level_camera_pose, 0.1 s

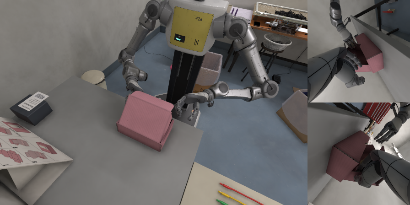R -83 582 492, -40 7 -91, 92 5 -40, 0, tips 17 38 133, 23 51 134, 6 52 134, -12 52 130. L 179 571 445, -42 19 -89, 91 3 -42, 32, tips 15 -26 134, 25 -74 135, 6 -74 135, -11 -76 131. Base. Camera 1484, 5 74 67, 100 -6 0
R479646373460507409592505460000t500500500i500500500m500500500r500500500 L545643361458519411591503458032t500500500i500500500m500500500r500500500 B500500500

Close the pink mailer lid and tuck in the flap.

R479646373460507409591505460000t493525490i497481490m500498499r500498499 L549639359465530411594510466042t499507500i499493500m500493500r500493500
